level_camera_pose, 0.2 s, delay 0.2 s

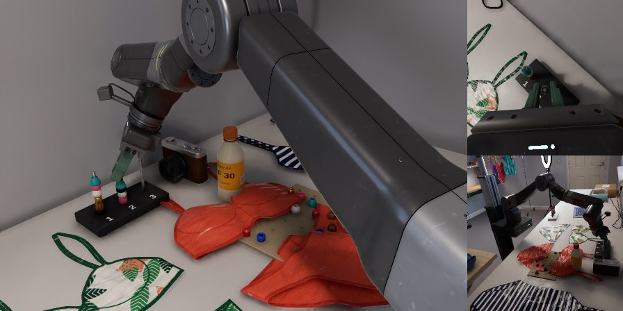R -243 429 791, -49 87 -7, -14 0 99, 20. Base. Camera 526, -1 45 90, 100 1 0
R439607448451587493486500599020 B500500500

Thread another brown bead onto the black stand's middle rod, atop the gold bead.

R439604448451587493486500599028
